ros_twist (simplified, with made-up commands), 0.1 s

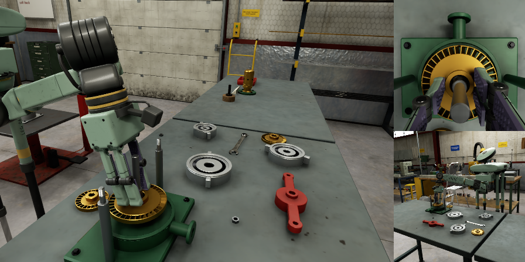R 832 -217 93, 26 -1 -97, -4 -100 0, 36. Base. Camera 1031 -546 359, -25 89 -38, 96 29 4

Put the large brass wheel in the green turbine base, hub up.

twist: {linear: {x: -0.003, y: 0.000, z: -0.042}, angular: {x: 0.00, y: 0.00, z: 0.00}}
gripper: {position: 0.000}
cmd_vel: {linear: {x: 0.000, y: 0.000}, angular: {z: 0.00}}
